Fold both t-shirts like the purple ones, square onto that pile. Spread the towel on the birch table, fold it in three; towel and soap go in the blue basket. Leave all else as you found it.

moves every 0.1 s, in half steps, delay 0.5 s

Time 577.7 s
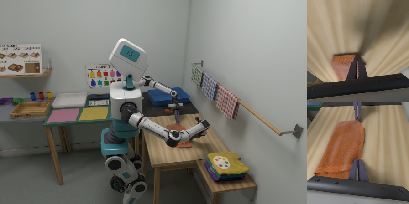C526 R579752597479583552598515516004e534693516 L561751656513584446593509536005e487677724

R520508504 L525506505
R518510503 L524508503
R515512503 L523510502
R513510502 L518510503
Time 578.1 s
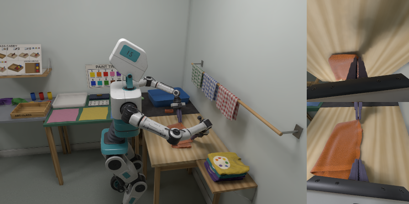C526 R583751598478582552597515517002e535692520 L567750656512584446593509536005e490678721

R508508501 L511506504
hold
hold
hold
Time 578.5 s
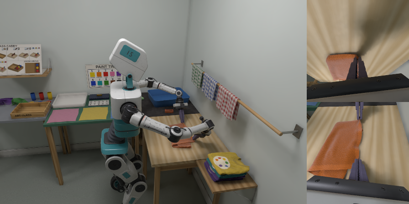C526 R587753599478582552597515517002e537692525 L572752657512584446593509536005e494679718

hold
hold
R504504499499500498511
R508502501499500498516
R507498502
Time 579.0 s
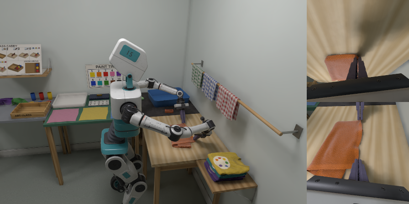C526 R588753599478582552597515517002e538691527 L574753657513584446593509536005e496680716

R504490502500500500526
R503480500
R500474500500502497516
R496484495501506489500
R493498495503512482500
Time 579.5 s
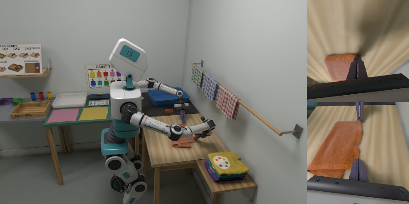C526 R589753599478583552597515517004e538691528 L574753657513584447593509536005e496680716

R493508495502510487500
R496512498
R500522500 L500502500
R500528500
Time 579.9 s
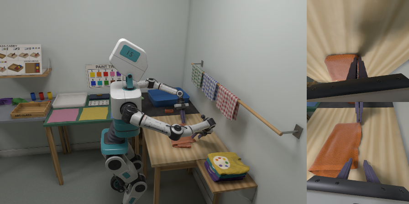C526 R590749599481583552598513516044e538690527 L574753657513584446593509536005e496680716

R500524500
R500518500
R500510500
R500506500499500498500
